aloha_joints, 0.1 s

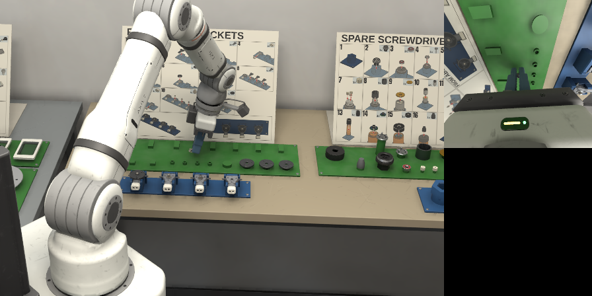R joints -21 45 93 20 44 52, 586 256 30, -10 21 -97, -72 -69 -8, 5. Torso joints 480. Base. Camera -545 -913 1024, 62 59 -52, 70 -71 2
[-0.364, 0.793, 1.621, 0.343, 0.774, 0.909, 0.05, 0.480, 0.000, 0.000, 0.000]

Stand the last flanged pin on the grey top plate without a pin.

[-0.373, 0.751, 1.703, 0.378, 0.634, 0.510, 0.00, 0.480, 0.000, 0.000, 0.000]
